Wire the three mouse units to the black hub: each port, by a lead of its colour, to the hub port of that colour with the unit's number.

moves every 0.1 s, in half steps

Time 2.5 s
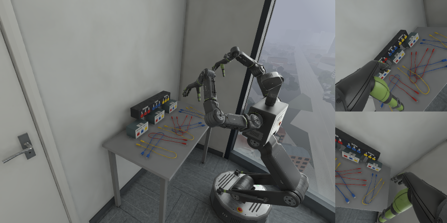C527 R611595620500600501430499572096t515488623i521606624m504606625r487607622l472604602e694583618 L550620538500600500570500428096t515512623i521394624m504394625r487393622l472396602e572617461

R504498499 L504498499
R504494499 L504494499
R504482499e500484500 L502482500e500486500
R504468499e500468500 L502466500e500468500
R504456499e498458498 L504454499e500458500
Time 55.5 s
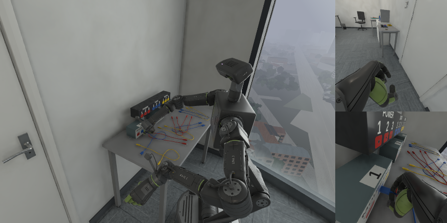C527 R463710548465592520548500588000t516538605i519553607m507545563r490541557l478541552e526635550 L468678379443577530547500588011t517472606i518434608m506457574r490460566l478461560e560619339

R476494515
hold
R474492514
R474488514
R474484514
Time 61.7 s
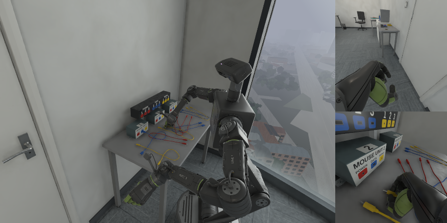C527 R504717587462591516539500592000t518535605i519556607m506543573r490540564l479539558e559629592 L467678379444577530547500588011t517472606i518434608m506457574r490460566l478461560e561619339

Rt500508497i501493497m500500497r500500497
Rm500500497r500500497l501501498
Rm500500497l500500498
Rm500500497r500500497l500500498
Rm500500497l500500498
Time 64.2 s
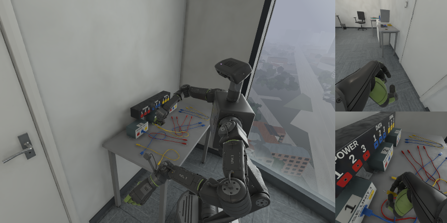C527 R478696557447584508548522585000t518536606i519556608m506545562r490543556l478542550e541624579 L467678379444577530547500588011t517472606i518434608m506457574r490460566l478461560e561619339

R474570504490494487500
R482550502493496491500
R488530502497498494500
R494516503497500496500t501507496i500493496
R498506502t501505498i500495498
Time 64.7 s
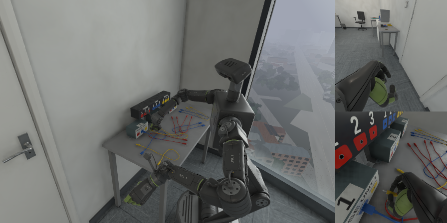C527 R473709557454589502548522585000t518536606i519556608m506545562r490543556l478542550e538630574 L467678379444577530547500588011t517472606i518434608m506457574r490460566l478461560e561619339

Rt501504498i500496498m500500501l501500501
R502498502r500499501
Rm500499502
hold
hold
hold
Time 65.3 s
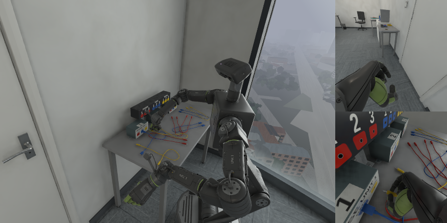C527 R473710557454589502548523585000t518535606i519556608m506544564r490542557l478542551e538630574 L467678379444577530547500588011t517472606i518434608m506457574r490460566l478461560e561619339

R497498505
R491498507500502500500
R483500510500506500500
R478500513500508500500
R482500513
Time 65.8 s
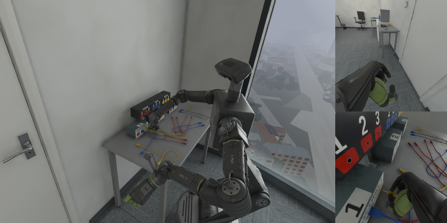C527 R469710559455589504551522583000t518535606i519556608m506544564r490542557l478542551e536631571 L467678379444577530547500588011t517472606i518434608m506457574r490460566l478461560e561619339

R485500510500502502500
R489498510500502502500
R493496507
R497496506
R499496504
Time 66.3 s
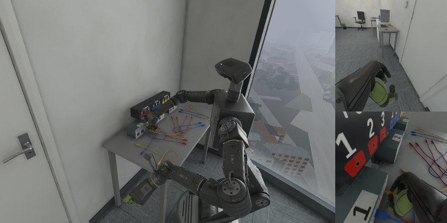C527 R466710560454589505552523582000t517535606i519556608m506544564r490542557l478542551e535631570 L467678379444577530547500588011t517472606i518434608m506457574r490460566l478461560e561619339

R499496504t502505498i501495497
Rt502506498i501494497m500501499
Rt502507497r500501499
Rt502508496i501493496
Rt503511494i502490494
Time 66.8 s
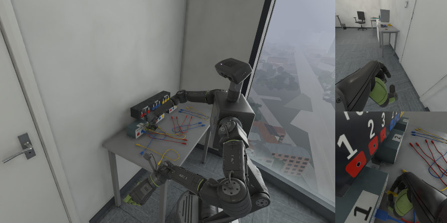C527 R466710560454589505552523582000t517535606i519556608m506545563r490543556l479542551e535631570 L467678379444577530547500588011t517472606i518434608m506457574r490460566l478461560e561619339

Rt504519489i504483489m500499501r500499501
Rt505525483i506478483
R499498504500502500500r499500500
R497498506m500501499
R493496511500504500500i506477482
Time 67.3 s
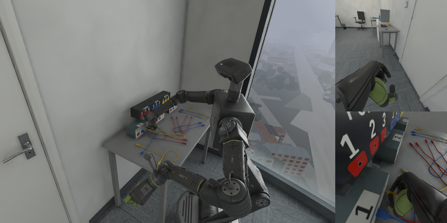C527 R466709560454589505552523582000t518536606i519555608m506545563r490543557l478542551e534631569 L467678379444577530547500588011t517472606i518434608m506457574r490460566l478461560e561619339

R490496514
R488494516
R486494518
R486494518
R488496516
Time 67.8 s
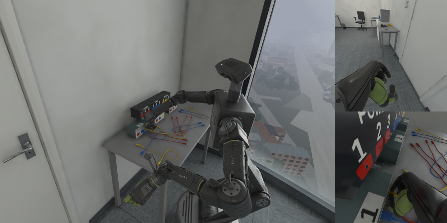C527 R464709561455589505553522582000t517536606i519556609m506545563r489543557l478542551e534631568 L467678379443577530547500588011t517472606i518434608m506457574r490460566l478461560e561619339

hold
Rt505524482r500500499l500500499
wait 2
R499494508t503513493i503487492
R507494505t501500500i500499500r500500501l500500501
R506496503t500498500i500502500
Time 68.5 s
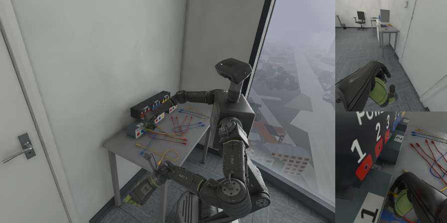C527 R464709561454589505553523582000t516536607i518555609m506545563r490543556l478542551e534631568 L467678379444577530547500588011t517472606i518434608m506457574r490460566l478461560e561619339

R506496503t500495501i500504500
R510496499500498500500t500493500i499510499m500499503r500499502l501500501
R514498496500496500500t501492500i499508499m500499506l501497503
R519500491500494500500t501497499i499505499r500498506l501499503
R522502487500492500500t501501500m500500506l501497504
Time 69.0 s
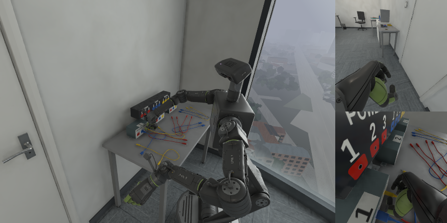C527 R466709561454589504551522583013t517527607i518565608m506544568r490541559l478540554e535631570 L467678379444577530547500588011t517472606i518434608m506457574r490460566l478461560e561619339

R521502489500492500500i500499500m500500505r500500504
R517500494500494500500t500502500m500499505r500501503l500499504
R510500497m500500502r500500502
Rm500500502r500500502l500501503
hold
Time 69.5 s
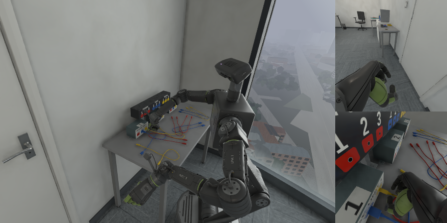C527 R470710559454589503548522585009t517530607i518564608m506544573r490541565l478539559e537631572 L467678379444577530547500588011t517472606i518434608m506457574r490460566l478461560e561619339

Rr500499501
hold
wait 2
R508496499t500498500i500501500
R514492496
R525486490
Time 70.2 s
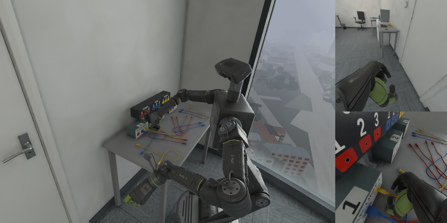C527 R472709558454589503548522585011t517528607i518565608m506544574r490540566l478539560e537630573 L467678379444577530547500588011t517472606i518434608m506457574r490460566l478461560e561619339

R536480481502500498500i500501500
R550470469509498495500
R555460458517494494500
R541454446518486498500e482478486
R522454438516478502500
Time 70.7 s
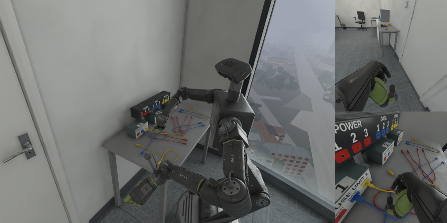C527 R483699547455589510541511590012t517528607i518566608m506544574r490540566l478539560e537626574 L467678379443577530547500588011t517472606i518434608m506457574r490460566l478461560e561619339

R510460440513472506500
R504464443509470509500
R502464443507470509500
R502466443507470509500e479476477
R501464445508470511500e476464475
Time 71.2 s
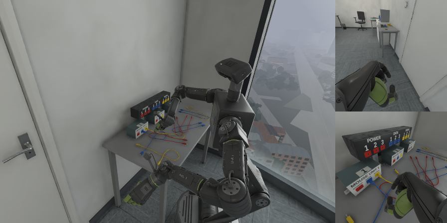C527 R484689531446584503513505599012t517528607i518566608m506544574r490540566l478539560e532621568 L467678379444577530547500588011t517472606i518434608m506457574r490460566l478461560e561619339

R501464445506470511500e478466475
R501466445506470511500
R501466445504470512500
R501468451503472510500
R502472457503474510500
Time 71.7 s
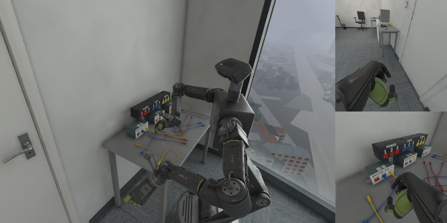C527 R484680516438578491486500599012t517528607i518566608m506544574r490540566l478539560e527614562 L467678379444577530547500588011t517472606i518434608m506457574r490460566l478461560e561619339

R502480469501482508500
R501488482501490504500
R501492494500496502500
hold
hold
hold
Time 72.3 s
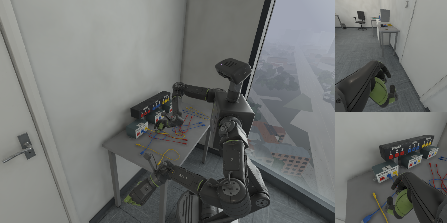C527 R484678512437576487479499598012t517528607i518566608m506544574r490540566l478539560e526613560 L467678379444577530547500588011t517472606i518434608m506457574r490460566l478461560e561619339

B499497498
B498489492
B496477482
B493465473
R506500511 B490455465
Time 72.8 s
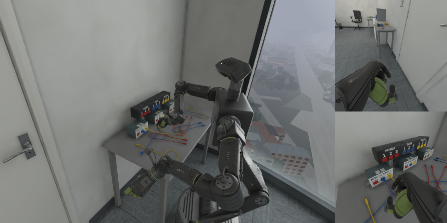C527 R489678525436577490484499599012t517528607i518566608m506544574r490540566l478539560e534613573 L465679393445577533551500586011t517472606i518434608m506457574r490460566l478461560e557619350

B488447459
B487442455
B486439452
B486438451
B486439452
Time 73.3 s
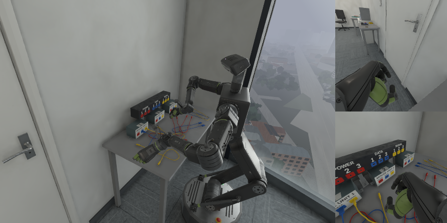C527 R514678574436576501501500600012t517528607i518566608m506544574r490540566l478539560e566613612 L468678448451577541565500576011t517472606i518434608m506457574r490460566l478461560e551619389

B487443456
B488449460
B490457466
B493467474
B496479483
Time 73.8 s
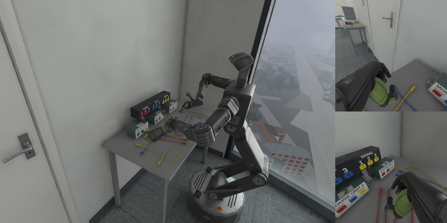C527 R541678610436576510515500599012t517528607i518566608m506544574r490540566l478539560e597613640 L477678492458577548575501566011t517472606i518434608m506457574r490460566l478461560e550619421

B498491493
hold
hold
hold
hold
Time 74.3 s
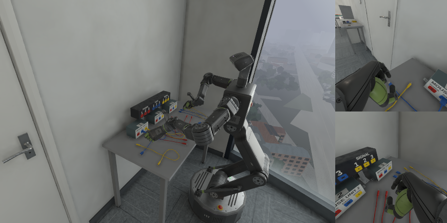C527 R542678612437577511516499599012t517528607i518566608m506544574r490540566l478539560e599613642 L477679494459577549576500565011t517472606i518434608m506457574r490460566l478461560e550619424

hold
L507498505500504500500
L511502505500510500500
L517504508498518498500
L524506513496526499500
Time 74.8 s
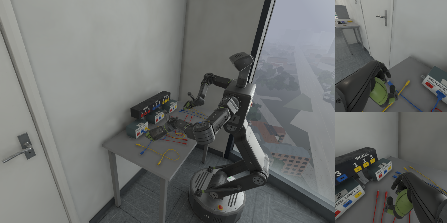C527 R543678612436576511516499599012t517528607i518566608m506544574r490540566l478539560e599613642 L480679496463578551581500559011t517472606i518434608m506457574r490460566l478461560e551618423

R502498500 L530508516496532499500
L533508518498536498500
L533508520498536498500
L533508518496536501500
L533508518496536501500
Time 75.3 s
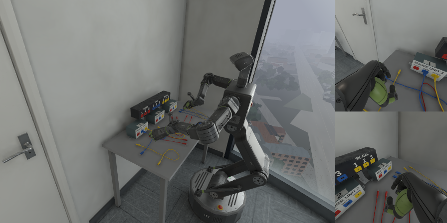C527 R543678612436576511516499599012t517528607i518566608m506544574r490540566l478539560e599613642 L488682502481580557595501530011t517472606i518434608m506457574r490460566l478461560e555614421

L533508520496536499500
L533508520496536499500
L531510520496536501500
L533510520496534501500
L533510522496534501500
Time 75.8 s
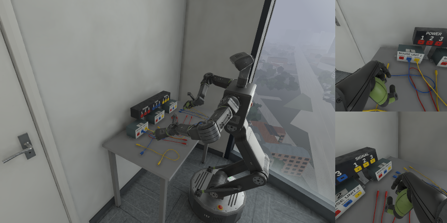C527 R543678612436576511516499599012t517528607i518566608m506544574r490540566l478539560e599613642 L497685507502582557600500497011t517472606i518434608m506457574r490460566l478461560e556613420

L533508522496536501500
L533508520496536501500
L531508520496536503500
L531508522496536503500
L533508522496536503500
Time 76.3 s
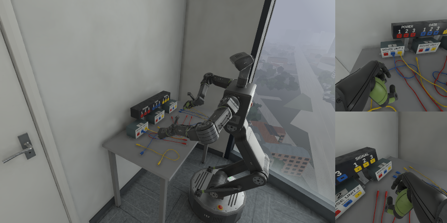C527 R543678612436576511516499599012t517528607i518566608m506544574r490540566l478539560e599613642 L506689513520584550593500464011t517472606i518434608m506457574r490460566l478461560e554616421

L533510522496536503500
L536510523496536503500
L535510521496536503500
L536510523496538503500
L536508523497538505500
